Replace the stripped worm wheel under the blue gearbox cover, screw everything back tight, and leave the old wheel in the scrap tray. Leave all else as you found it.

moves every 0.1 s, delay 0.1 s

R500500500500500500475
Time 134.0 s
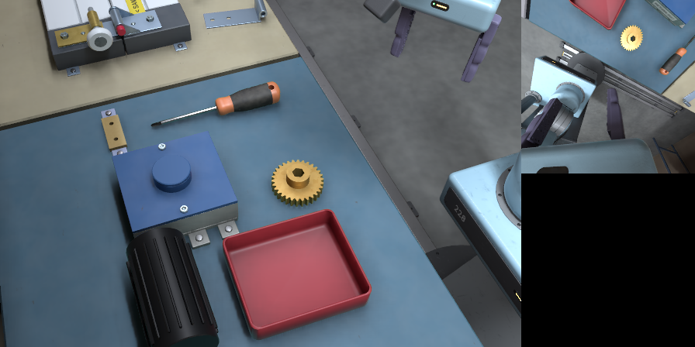C552 R543609379490599488411497546072e629546387

R494503503499503502500
R486508509497507506500
R474514516495512510500
R464518522493516514500
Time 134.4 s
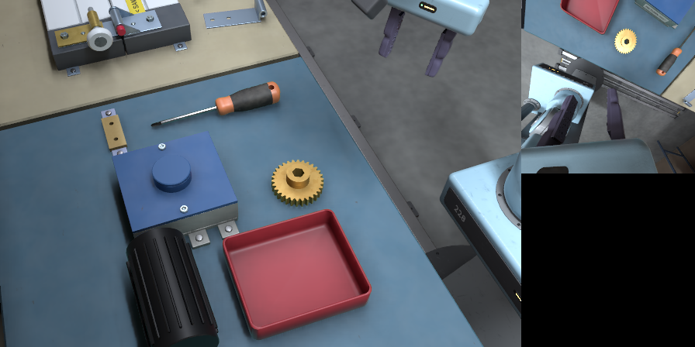C552 R538612382483598486415493553047e628546387

R459521525490518516500
R458521526488519516500
R460520525488518515500
R465517522489515513500
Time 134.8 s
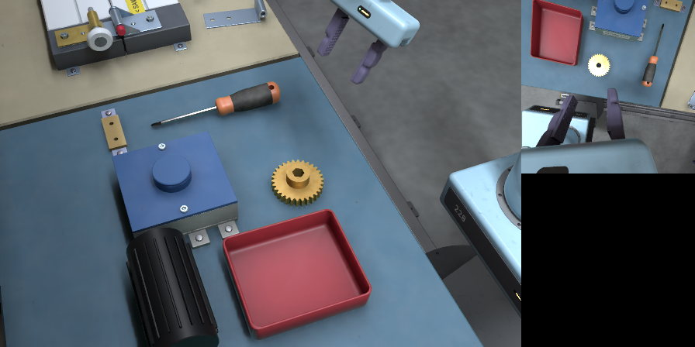C552 R521621392458588479435487575047e619546388

R469515520490513512500
R471514518490512512500
R473513517489511511500
R473512518489510510500
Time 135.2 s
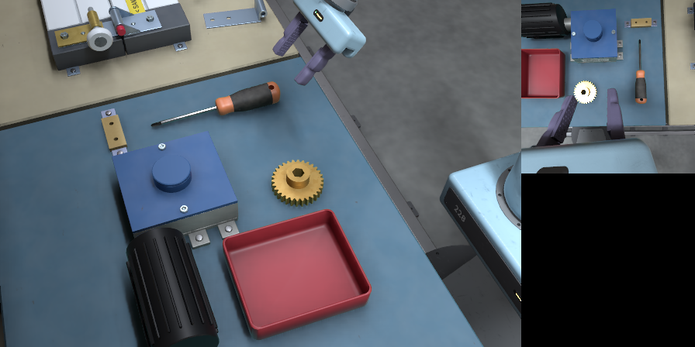C552 R507627400440576476454491588047e607546391

R474512517490509510500
R477511514491508509500
R485506509494505506500
R494502504
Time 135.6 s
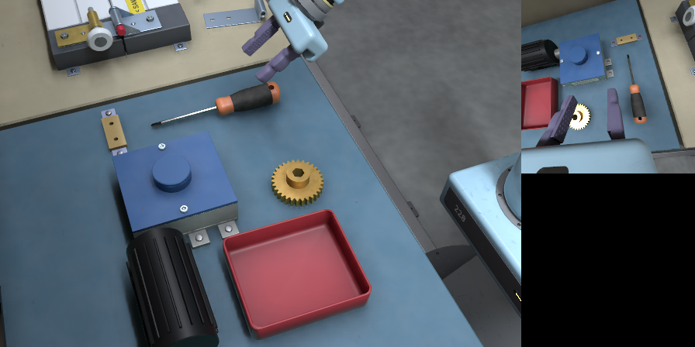C552 R497633407428564475467499594047e595549394

R499500501499500501500
hold
R500500499
hold
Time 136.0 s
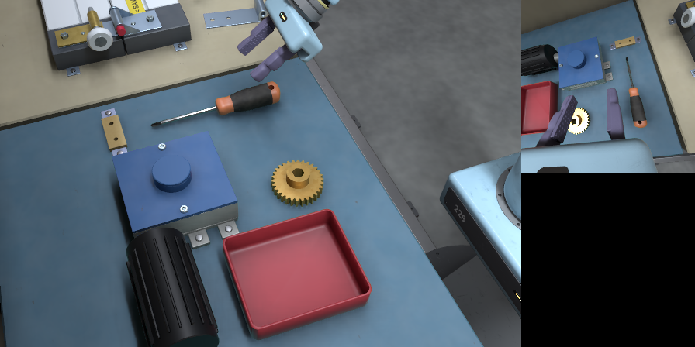C552 R496633407427563474467500594047e593550395

R501499504
R502500511
R504500521500501501500
R506501532
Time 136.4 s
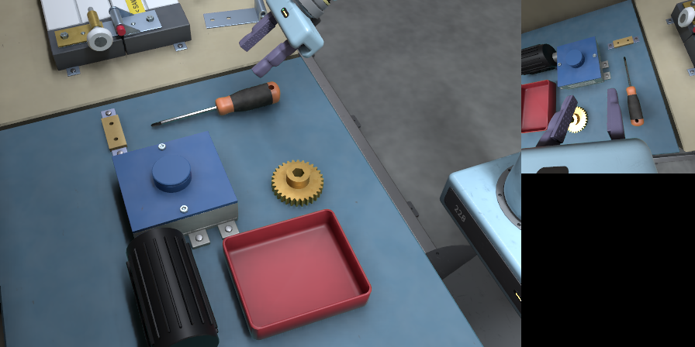C552 R496633410427563474467500594047e593550396

R508507536
R507516536500501501500
R505527527
R503538517
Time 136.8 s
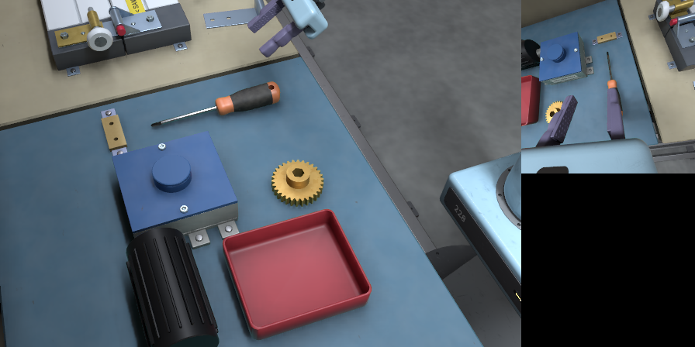C552 R499637425425562475469500595047e589552401

R501543507
R500542502
R500533500
R500522500
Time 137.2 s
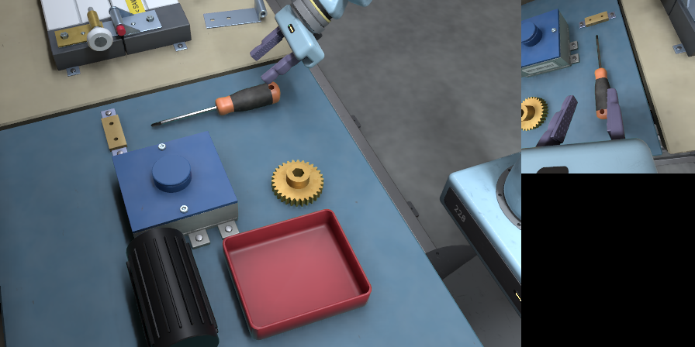C552 R500655428425562475469500595047e577558408

R500511500
hold
hold
R498504499
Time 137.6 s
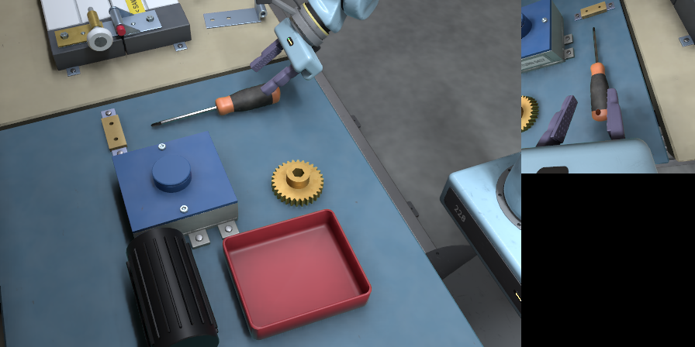C552 R499659428425562476469500595047e573560410

R496510499500499500500
R495515499e490508509
R495516499
R496517499
